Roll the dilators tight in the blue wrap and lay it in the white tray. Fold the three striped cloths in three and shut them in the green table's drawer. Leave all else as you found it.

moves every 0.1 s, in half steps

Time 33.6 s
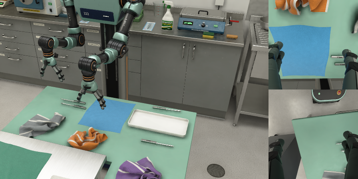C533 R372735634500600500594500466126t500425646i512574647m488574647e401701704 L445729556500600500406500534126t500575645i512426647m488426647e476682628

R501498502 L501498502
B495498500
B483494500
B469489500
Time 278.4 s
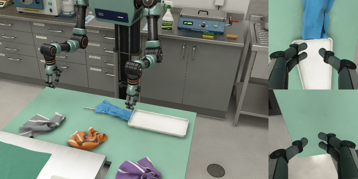C533 R378740619500600500461500408022t500479645i512519646m488519647e409699691 L501738564500600500543500590025t500521646i512479647m488479646e531696636

L448506516t500493498i500505499m500505499
L449510518t500496500i500503500m500503500
L449512518i500505500m500504500
L451514519m500504501
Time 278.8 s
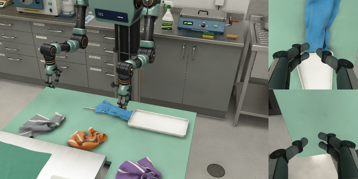C533 R378740619500600500461500408022t500479645i512519646m488519647e409699691 L489741568500600500543500590013t500515646i512485647m488485646e520697639

L453516518t500493497i500506498m500506498
L456522519t500499500i500501500m500502500
L459526517
L467528515i500499501
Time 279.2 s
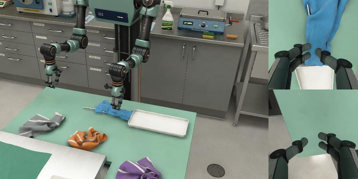C533 R378740619500600500461500408022t500479645i512519646m488519647e409699691 L479746571500600500543500590009t500513645i512487646m488487646e512697643

L475526512
L484518508t500501500
L491510504
L497504504
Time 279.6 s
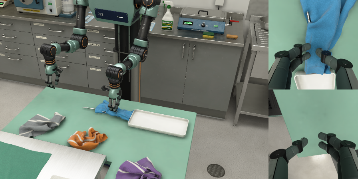C533 R378740619500600500461500408022t500479645i512519646m488519647e409699691 L476750572500600500543500590010t500514645i512487647m488487646e509697645

hold
hold
hold
L501498502500502500500
hold
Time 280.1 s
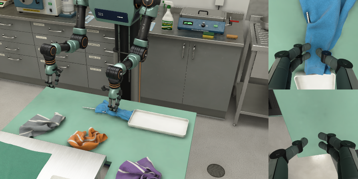C533 R378740619500600500461500408022t500479645i512519646m488519647e409699691 L476750572500600500543500590010t500514645i512487647m488487646e509697645

L501500502
L501502502
L501504502
L501506502
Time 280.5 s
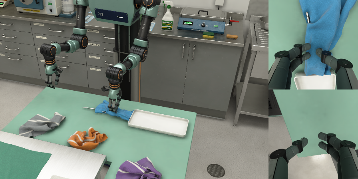C533 R378740619500600500461500408022t500479645i512519646m488519647e409699691 L476751572500600500543500590010t500514645i512487647m488487646e509697645

L501506502
L501506502
L501504502
L501504502
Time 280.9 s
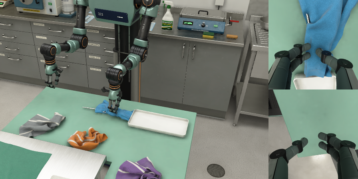C533 R378740619500600500461500408022t500479645i512519646m488519647e409698691 L476752572500600500543500590010t500514645i512487647m488487646e509697645

L501506502
L501498502
Lt500501501
hold
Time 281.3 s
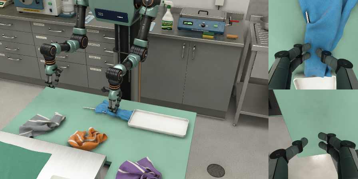C533 R378740619500600500461500408022t500479645i512519646m488519647e409699691 L476752572500600500543500590010t500514645i512487647m488487646e509697645

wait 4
L503500501
L503502501
hold
hold
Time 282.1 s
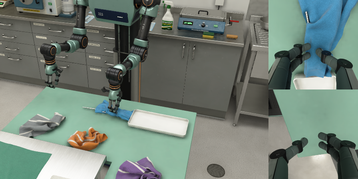C533 R378740619500600500461500408022t500479645i512519646m488519647e409698691 L476752572500600500543500590010t500514646i512487647m488487646e509697645

hold
L500502500
hold
hold
hold
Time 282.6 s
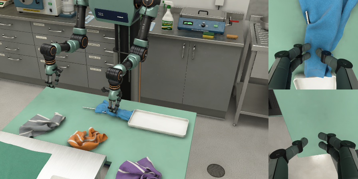C533 R378740619500600500461500408022t500479645i512519646m488519647e409698691 L476752572500600500543500590010t500514645i512487647m488487646e509697645

B500498500
Lt500501500 B501490500
B502478500
B504465500
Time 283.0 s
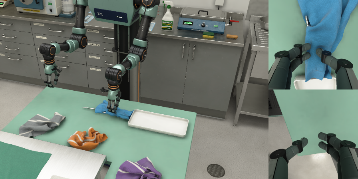C533 R375740620499600500461500408022t500479645i512519646m488519647e405698692 L474752573500600500543500590011t500515645i512487647m488487646e505697646

B505453500
B506443500
B506437500
Lt500499500 B506435499
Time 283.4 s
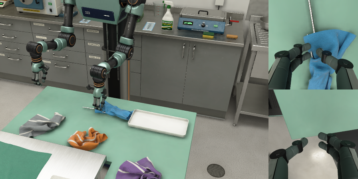C533 R356740626500600500461500408022t500479645i512519646m488519647e383699699 L454753579500600500543500590011t500515645i512487647m488487646e483697653

B506436499
B506440500
B506443500
B505454500
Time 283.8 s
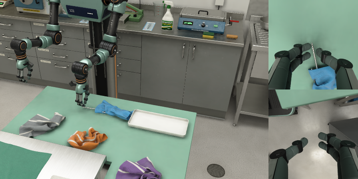C533 R327740635500600500461500408022t500479645i512519646m488519647e358699707 L425752588500600500544500590010t500514645i512487647m488487646e458697661

B504463500
B503476500
B501488500
hold
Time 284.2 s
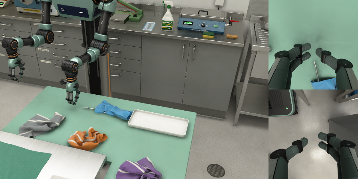C533 R315741639500600500461500408022t500479645i512519646m488519647e347699710 L413752592501600500544500590010t500514645i512487647m488487646e447697664

hold
hold
hold
hold
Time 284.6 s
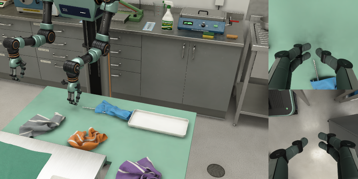C533 R317740639500600500461500408022t500479645i512519646m488519647e347699710 L415753592500600500544500590010t500514645i512487647m488487646e447697664

hold
hold
hold
R505496496t500497500i500503500m500503500 L500494500t500503500i500497500m500497500
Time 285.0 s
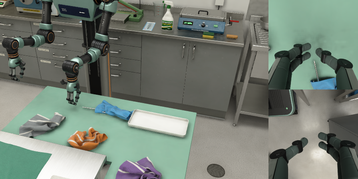C533 R316740639500600500461500408022t500479645i512519646m488519647e347699710 L414752592500600500544500590010t500514645i512487647m488487646e447697664

R505496487499500498500t500496500i500504500m500504500 L496488495501500502500t500510500i500490500m500490500
R507494472t500497500 L487476491502498504500
R512492459498500496500 L480468485502496504500
R520490444497500495500 L471460481500496504500
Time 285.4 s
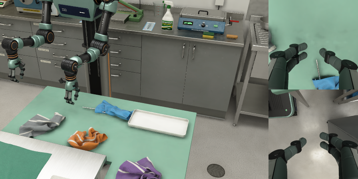C533 R318740633502600500461500408029t500476645i512522646m488523647e347697705 L412748590498600501542500591028t500523645i512478647m488478647e446696661

R524488433497500495500 L464458479503496505500
R529488431496500495500 L457462478503496507500
R533490434496500495500 L453468480503496507500
R536492436497500493500 L449474482503496505500
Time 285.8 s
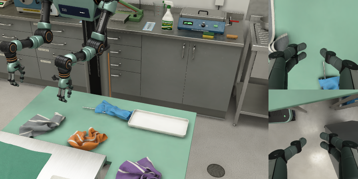C533 R324738618506600498461500408029t500476645i512523646m488523647e349691693 L403741585494600503539500592030t500524645i512477647m488477647e440692655

R539492437497498493500 L444478484501498506500
R543492440497500495500 L437482488501500506500
R544492444496500495500 L435484489503500505500
R540494453496500495500 L440488491503500505500
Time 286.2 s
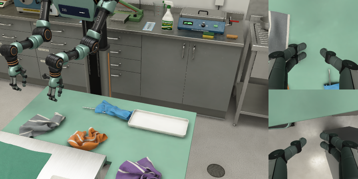C533 R333737605510599496461500408029t500476645i512523646m488523647e351684683 L389737581490599505539500592030t500524645i512477647m488477647e432686649

R533496462497500495500 L451492494501500506500
R526496475 L464496499
R516496486 L478496501
R507498497 L490496502
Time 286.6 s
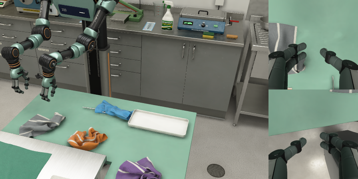C533 R338736598512599495461501408029t500476645i512523646m488523647e352680678 L381737580487599505539500592030t500524645i512477647m488477647e428682647

hold
L501498502
hold
R501498502
B498504500
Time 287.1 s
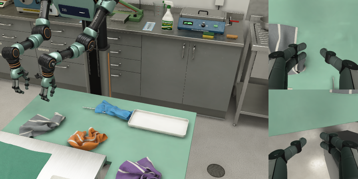C533 R338736598513599495461500408029t500476645i512523646m488523647e352680678 L381736580487599505539500592030t500524645i512477647m488477647e428682647

B495511499
B492519498
L510498502501500502500 B489526497
L510498502 B486534497
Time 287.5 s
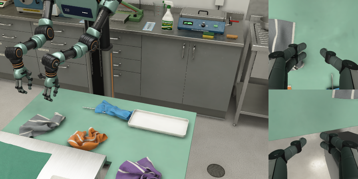C533 R344737599513599495461500408029t500476645i512523646m488523647e360680679 L387737580487599505539500592030t500524645i512477647m488477647e435682647

B483541496
B481547496
B478552495
B476557495
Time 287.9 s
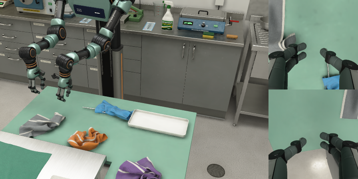C533 R364737599513599495459500409029t500476645i512523646m488523647e380680679 L406737580487599506540500592030t500524645i512477647m488477647e455682646

B474560494
B473563494
B472566494
B472567494
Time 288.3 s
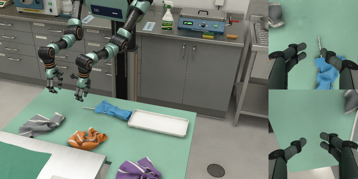C533 R391736600512599495458500409029t500476645i512523646m488523647e408680680 L433736581487599506542500591030t500524645i512477647m488477647e483682645

B472567494
B472566494
B473566494
B474563494
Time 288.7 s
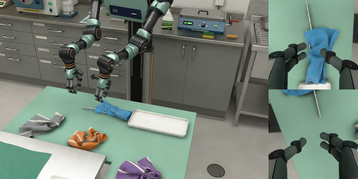C533 R416736600512599495456500410029t500476645i512523646m488523647e437680679 L457737580487599506543500590030t500524645i512477647m488477647e512682643

B475559495
B477554495
R497498504 B480549496
B483542496
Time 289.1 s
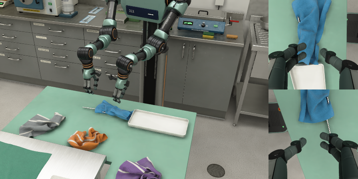C533 R444736599512599494455500411029t500476645i512523646m488523647e462680678 L485736579487599506545500589030t500524645i512477647m488477647e536682641

B485535497
B488529497
B491522498
B494514499
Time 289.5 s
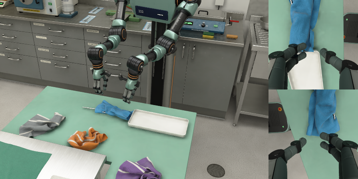C533 R456736599512599494454500411029t500476645i512523646m488523647e476680678 L497736578487599506546500589030t500524645i512477647m488477647e549681640

hold
hold
hold
hold
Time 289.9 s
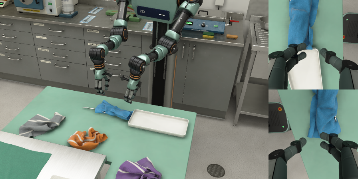C533 R457736599512599494454500411029t500476645i512523646m488523647e477680678 L498737578487599506546500589030t500524645i512477647m488477647e551681640

hold
hold
hold
hold
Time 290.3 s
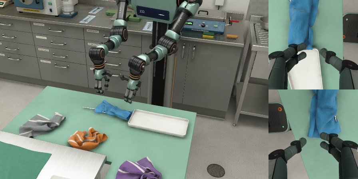C533 R458736599512599494454500411029t500476645i512523646m488523647e477680678 L499736578487599506546500589030t500524645i512477647m488477647e551682640

hold
hold
hold
R505502504500502500500t500502500i500499500m500498500 L501502502t500498500i500501500m500501500
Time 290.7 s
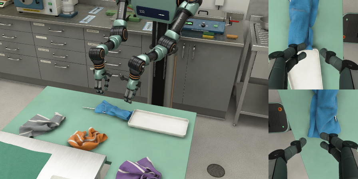C533 R457736599512599494454500411029t500476645i512523646m488523647e477680678 L498737578487599506546500589030t500524645i512477647m488477647e551682640

R507508508500504500500t500505499i500496499m500496499 L499508503500502500500t500495499i500504499m500504499
R511520512502510499500t500502500i500499500m500498500 L496518505499506498500t500498500i500502500m500502500
R512528514502514499500t500499500 L494528506498508497500t500501500i500501500
R512536514501516497500 L492536507498510497500m500499500
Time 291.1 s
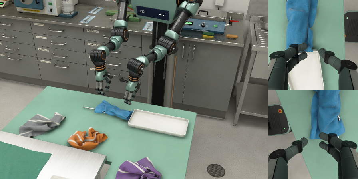C533 R459741601512599494448502414025t500479645i512521646m488521646e479682679 L497741578489599506549500587025t500521645i512479646m488479646e550681640

R511540512502516496500 L494538506496510498500i500499500m500499500
R508542509503514498500 L498540504497508499500
R503540505500508500500 L501542502499506498500
R500540504500504500500 L502540499
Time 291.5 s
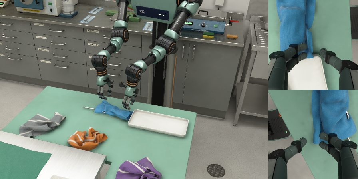C533 R461750602513599494441503420027t500477645i512521646m488521647e478683681 L497750579491599506554500584028t500523645i512478646m488479646e549679639

R502538503 L500536500
R501526502 L501526502
R500516504 L501516502
hold
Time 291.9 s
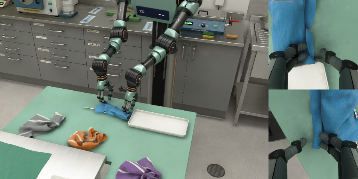C533 R461756602513599495440504420027t500477645i512521646m488521647e477682680 L496756578491599506554500584028t500523645i512478646m488478646e549677636

R502500503
L502498503
hold
L502498503
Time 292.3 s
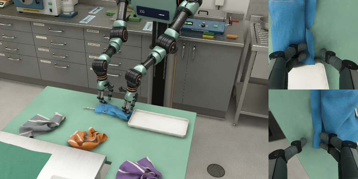C533 R461757602513599495440504420027t500477645i512521646m488521647e477682680 L496756578491599506554500584028t500523645i512479646m488479646e549677636

R501500502 L502500503
hold
R501502502 L502500503
R501504502 L501500502
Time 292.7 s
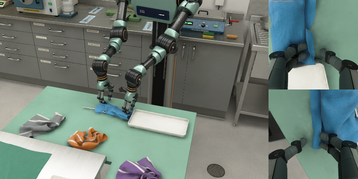C533 R461757602513599495440504420027t500477645i512521646m488521647e477682680 L496757578491599506554500584028t500523645i512479646m488479646e549677636

R502504503 L502502503
Rm500501500 L501500502
hold
Li500500501
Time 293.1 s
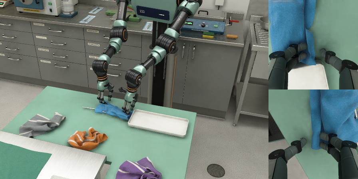C533 R461757602513599494440503420027t500477645i512521646m488521646e477682680 L496757578491599506554500584028t500523645i512479646m488479646e549677636

R502502503m500502501
Lm500500501
Rt500504500i500497500m500498501 Lt500496500i500504500m500503500
Ri500496500m500497501 Li500506500m500504500
Rt500504500i500496500 Lt500496500m500505500
Rt500504500i500496500m500496500 Lt500496500i500506500m500505500
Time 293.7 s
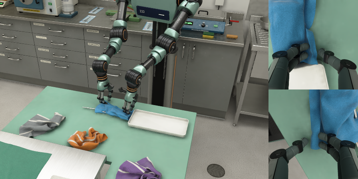C533 R461757602513599494440503420021t500480645i512519646m488519646e477682680 L496757578491599506554500584021t500520645i512483647m488481646e549677636

Rt500504500i500496500m500496500 Lt500496500i500506499m500505500
Rt500504500i500496500m500496500 Lt500496500i500506499m500505500
Rt500504500i500496500m500496500 L502498503t500496500i500506500m500505500
R503502505t500504500i500496500m500497501 L502500503t500496500m500505500
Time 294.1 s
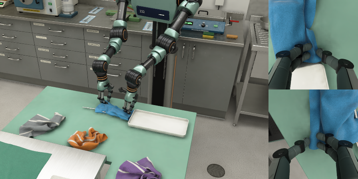C533 R461757602513599494440503420013t500485645i512514646m488515646e477682680 L496757578491599506554500584011t500515645i512489646m488487647e549677636

Rt500504500i500496500m500497501 L500502504t500496500i500505500m500505500
Rt500504500i500496500m500497501 L500504504t500496500i500505500m500505500
Rt500504500i500496500m500496500 Lt500496500i500506500m500505500
Rt500504500i500495500m500496500 Lt500496500i500505500
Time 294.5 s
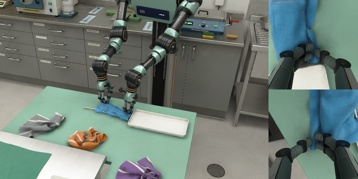C533 R461757602513599494440503420003t500490645i512510646m488510646e477682680 L496758578491599505554500584000t500510645i512495647m488493646e548676635

R502504503t500504500i500495500 Lt500496500i500505499m500504500
Rt500504500i500495500m500497501 Lt500495500
Rt500504500i500495500m500498501 Lt500495500i500503499m500504501
Rt500505500i500495500m500497501 Lt500496499
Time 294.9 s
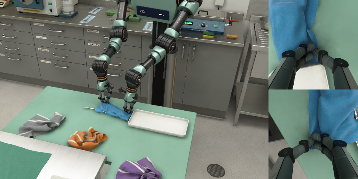C533 R461758602513599494440503420000t500493646i512506647m488507646e477681679 L496758578491599505554500584000t500508646i512496647m488495647e548676635

Rt500506500i500494500m500497501 Lt500494497i500506497m500504498
Rt500502499m500496501 Lt500483491i500514493m500512494
Rm500495500 Lt500474485i500521489m500518490
Rt500509496i500492496m500496498 Lt500472483i500523488m500520489
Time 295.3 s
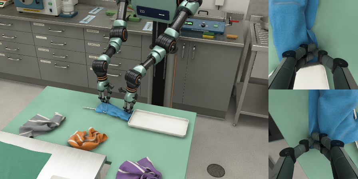C533 R461757602513599494440503420000t500492647i512504649m488504647e477681679 L496758578491599505554500584000t500505645i512501645m488496646e548676635

R504504507t500520490i500485492m500490494 Lt500475484i500518489
Rt500529484i500479488m500483491 Lt500479486i500515491
Rt500530481i500476486m500481489 Lt500483488m500511494
Rt500529482 L504500502
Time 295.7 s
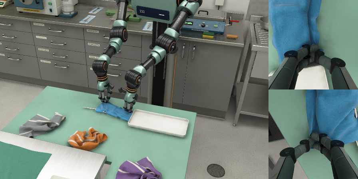C533 R461757602513599494440503420000t500494646i512503648m488505646e477682680 L496758578491599506554500584000t500499642i512504644m488505642e548677635

L504502502
Rm500481490
L501502502
R502504503 Lt500485490i500514492m500508495
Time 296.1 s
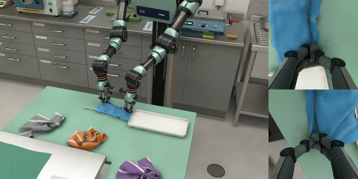C533 R461758602513599494440503420000t500495646i512503648m488505646e477682680 L496759578491599506554500584000t500499642i512504644m488506642e548676635

Lt500484490i500515492m500509495
Lt500482488i500516491m500510494
L501502502
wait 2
R500502504
L502504503
R502504503
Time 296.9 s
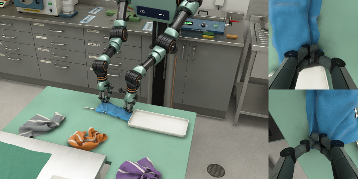C533 R461758602513599494440503420000t500495646i512503648m488505646e477681679 L496759578491599506554500584000t500498642i512504644m488506642e548676635

L502502503
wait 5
R502502503
L502504503
R502504503
L502502503
hold
hold
L501490502
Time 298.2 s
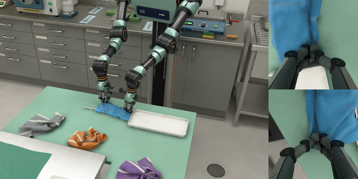C533 R461758602513599494440503420000t500495646i512503648m488505646e477681679 L496758578491599506554500584000t500498642i512504644m488506642e548676635

L502480503
L501472502
L502474503
L501482502t500487492i500511494m500506497
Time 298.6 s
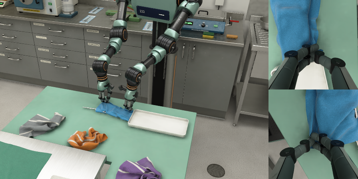C533 R461758602513599495440504420000t500495646i512503648m488505646e477681679 L496754579491599506554500584000t500499642i512504644m488506642e549678637

Lt500493496i500507497m500502499
Lt500495498i500505498m500501500
Lt500494497m500501500
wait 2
L499496503t500496498i500503498m500499500
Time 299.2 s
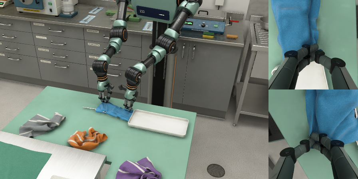C533 R461758602513599495440504420000t500495646i512503648m488505646e477681679 L496754578491599506554500584000t500500643i512503645m488505644e549678637

L499494503t500506500i500492500m500489502
L498494501t500518502i500480502m500482503
L498494501i500482501m500476503
L498494501t500521504
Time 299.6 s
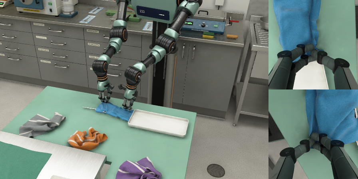C533 R461758602513599495440504420000t500495646i512503648m488505646e477681679 L496753578491599506554500584000t500508642i512490645m488495643e548678637

L498494501t500520505i500485502
L498494501m500489502
L498494501i500494501
L498494501
